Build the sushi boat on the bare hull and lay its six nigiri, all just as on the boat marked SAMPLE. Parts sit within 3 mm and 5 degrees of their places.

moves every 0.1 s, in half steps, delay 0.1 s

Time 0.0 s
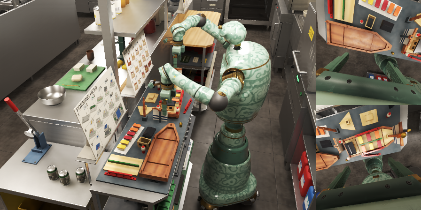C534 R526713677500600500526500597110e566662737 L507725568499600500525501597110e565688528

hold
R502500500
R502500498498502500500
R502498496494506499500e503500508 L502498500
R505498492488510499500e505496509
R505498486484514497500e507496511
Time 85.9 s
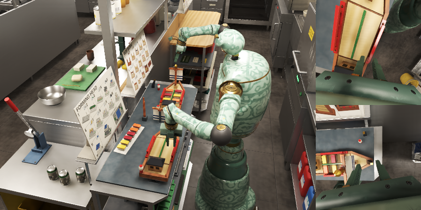C534 R524740742471596501505501600043e611688755 L509762539499600501600501491024e561703487

R427584506501496510500 L436424536504432500500
R427580506501496510500 L441426529506432503500
R427580504501496508500 L448426521507434507500
R432578502501496508500 L453428514509434511500e474476516
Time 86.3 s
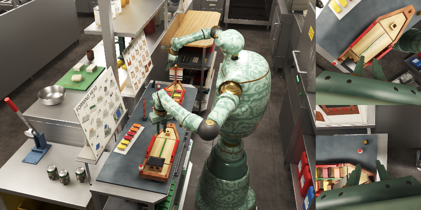C534 R508758743465594500503501600043e597691753 L496745546497600503592501540024e548700493

R438570502501496508500 L459432506511436513500e491478509
R446558501501496508500 L466440501515436515500e504482500
R460542500501498508500 L476456496518438518500
R474526500 L484470495517450516500
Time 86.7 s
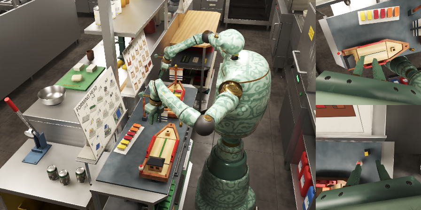C534 R494775743461592499499501600043e582699748 L486729548483598509557502582024e547695494

R490510501 L494486497509476507500
L500496500502494502500
hold
R500498500
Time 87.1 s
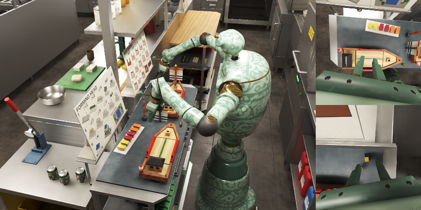C534 R491777744460591500499500600043e580700747 L485727547476597511542500591024e548696494

hold
hold
R500498498
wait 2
R494512499500504500500
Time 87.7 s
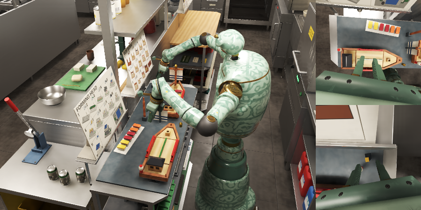C534 R491777743459591500499500600043e580700747 L485727547476597511542500591024e548696493

R486528499500508500500
R478544498500510500500
R474554498500508500500
R476552500
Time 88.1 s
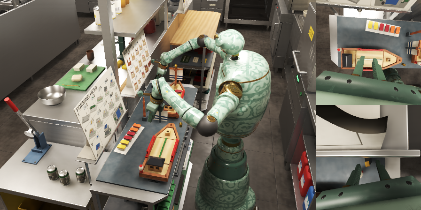C534 R487786743460592502506500600043e574704744 L485727547476597511542500591024e548696493

R480546500
R486534501
R490522501
R496512500
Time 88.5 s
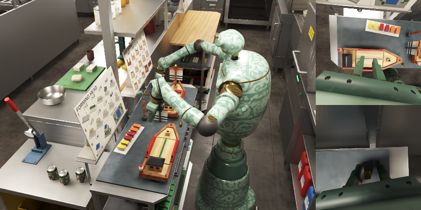C534 R483794743460592502506500600043e569711740 L485727547476597511542500591024e548696493

hold
hold
hold
R500498500500500500460
R500498500500500500460
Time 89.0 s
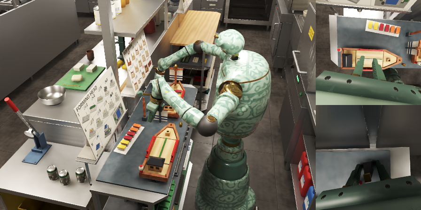C534 R483794743460591502506500600043e569711740 L485727547476597511542500591024e548696493

R500498500500500500460
R502500500500500500490
R502500500500500500490
R502500500500500500490
R502496500
R508480499
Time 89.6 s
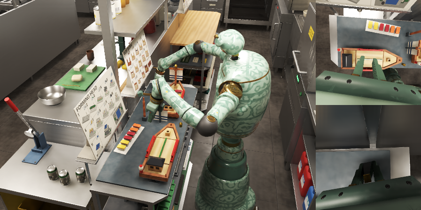C534 R483794743460591502506500600023e569711740 L485727547476597511542500591024e548696493

R516458499
R524432496e532450525
R531410491e540438528
R538392483500500500500e552434529
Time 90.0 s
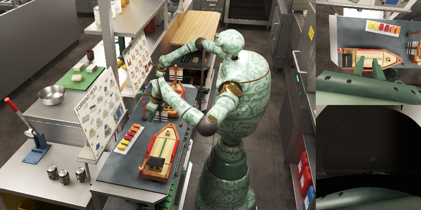C534 R487783743459591502506500600023e576701745 L485727547476597511542500591024e548696493

R541382474e554438525
R542378462500498500500e551438517 Le500500500
R539386447500494498500
R536394431500490498500
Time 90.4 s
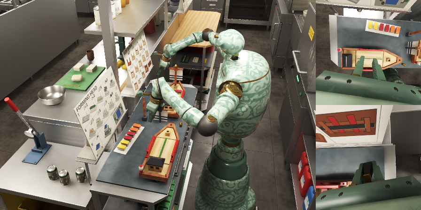C534 R494761737458591503506500600023e585691749 L485727547476597511542500591024e548696493

R532402416500486498500
R529418398500482496500
R524434386500478496500
R519456375500474496500e470456471
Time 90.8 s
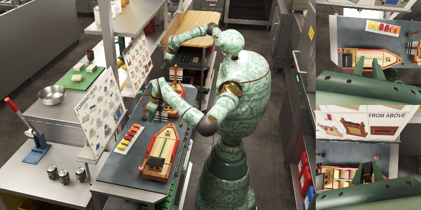C534 R501741720459591499496499600023e590681748 L485727547476597511542500591024e548696493

R516474367500470496500e457460464
R515492361502466496500e445470459
R512506363502464498500e440478454
R510522362500462498500
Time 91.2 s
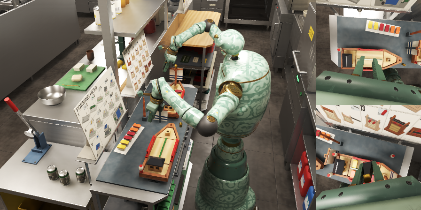C534 R505735692462592492475498597023e581673741 L485727547476597511542500591024e548696493

R510532366500460496500
R510538366498458496500
R510544366498456498500
R512550369498454498500
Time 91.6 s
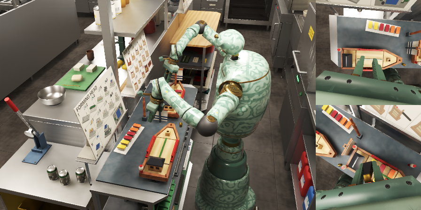C534 R507741664468593483448497585023e566672729 L485727547476597511542500591024e548696494

R513554375498454500500
R513558375496452500500
R513560375494452499500e441556422
R513560379494452501500
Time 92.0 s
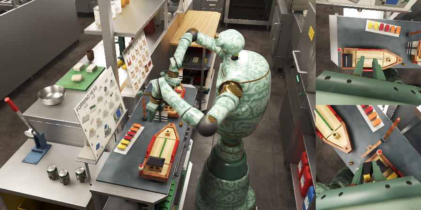C534 R510754633479594472420499559023e548684709 L485727547476597511542500591024e548696493

R515562383492452503500
R515556399492458503500
R513550421494468503500
R509546449496480504500
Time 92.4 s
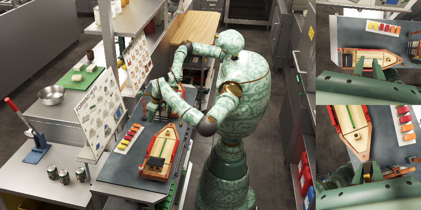C534 R512766612487592464406500533023e542695698 L485727547476597511542500591024e548696493

R504538472
R501522490
R500508498
hold
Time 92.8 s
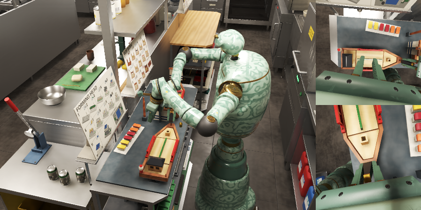C534 R513773605489591461403499525023e540702692 L485727547476597511542500591024e548696493

hold
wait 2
R502500502
hold
hold
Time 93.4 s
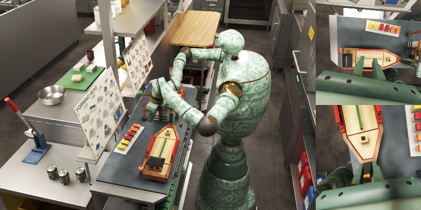C534 R513774605489591461403499525023e540703692 L485727547476597511542500591024e548696493

hold
R500502500
R500506498
R502510498500502500500
R502510500
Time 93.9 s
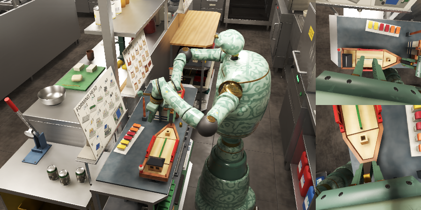C534 R513775605489591461403500525023e540703692 L485727547476597511542500591024e548696493

R502508500
R500508500
R500510500
R502512500
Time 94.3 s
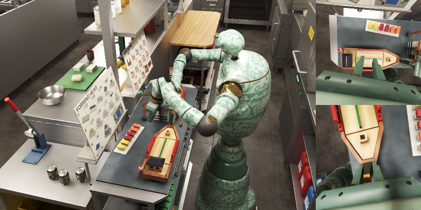C534 R513776605489591461403499526023e540705692 L485727547476597511542500591024e548696493

R502516500
R500500500
hold
R500492502500500500500
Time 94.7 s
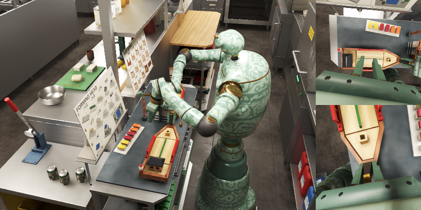C534 R513777605489591461403500526023e540705691 L485727547476597511542500591024e548696493

hold
hold
hold
R502500500
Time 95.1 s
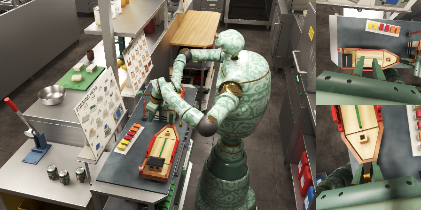C534 R513777605489591461403500526023e540705691 L485727547476597511542500591024e548696494

R502502500
R502506500
R502506502
R502506502
hold
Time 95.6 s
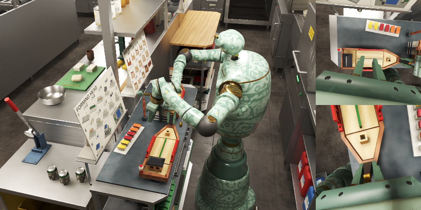C534 R513778604489591460403500526023e540706691 L485727547476597511542500591024e548696493

R502502502
R500504502
hold
R502504502
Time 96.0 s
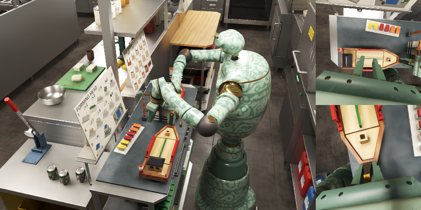C534 R513778604489591460403500526023e540706691 L485727547476597511542500591024e548696493

R502504502
R502504502
R502504502
R502504502
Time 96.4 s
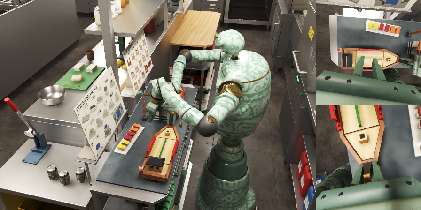C534 R513779604489591460403500526023e540707691 L485727547476597511542500591024e548696493

R502504502
hold
R502504502
hold
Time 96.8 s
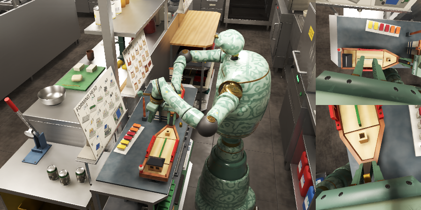C534 R513780604489591460403500526023e540707691 L485727547476597511542500591024e548696493

R500504502
R500504502
R502504502
R502504502
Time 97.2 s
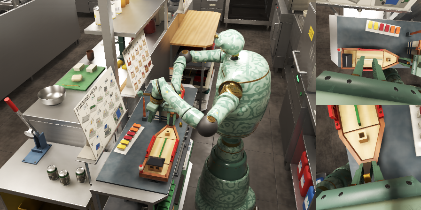C534 R513780604489591461403500526023e540707691 L485727547476597511542500591024e548696493

R502506502
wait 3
R502506504
R504504502
R502506500
hold
R500504500
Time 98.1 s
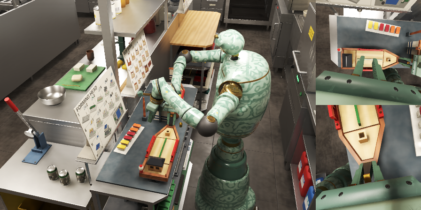C534 R513780604489591461403500526023e540707691 L485727547476597511542500591024e548696493

R500504502
R500506502
R498506502
R500506504
R499504506
hold
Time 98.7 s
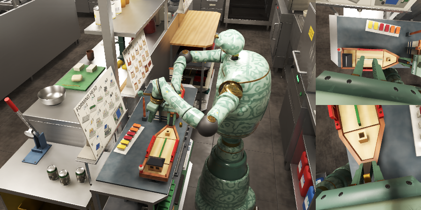C534 R513780604489591460403500526023e540708691 L485727547476597511542500591024e548696493

R502506504
R503506506
hold
R506506505
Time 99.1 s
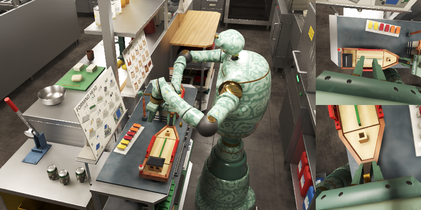C534 R513780604489591460403500526023e540708692 L485727547476597511542500591024e548696493

R506506503
hold
hold
R506506501
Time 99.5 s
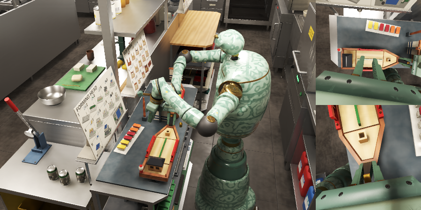C534 R513780604489591460403499526023e540707691 L485727547476597511542500591024e548696493

R506506499
R504506498
R502504498
R500504496
R498506496
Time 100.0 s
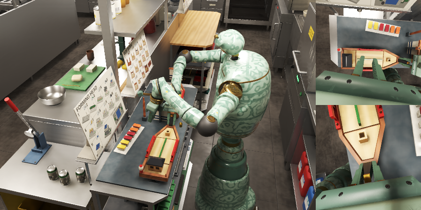C534 R513780604489591461403500526023e540707691 L485727547476597511542500591024e548696494

R496506498
R496504500
R494504501
R494506501
